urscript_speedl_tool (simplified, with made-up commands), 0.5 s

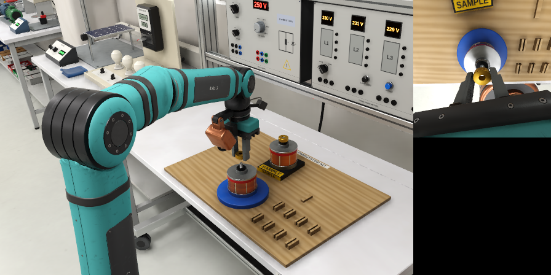R 43 643 1081, 0 100 0, 72 0 -69, 31. Camera 796, -4 47 88, 100 9 0

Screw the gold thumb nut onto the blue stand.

speedl(in_tool([0.000, -0.001, 0.010, 0.00, 0.00, 0.00]), a=5)
rq_move(255)
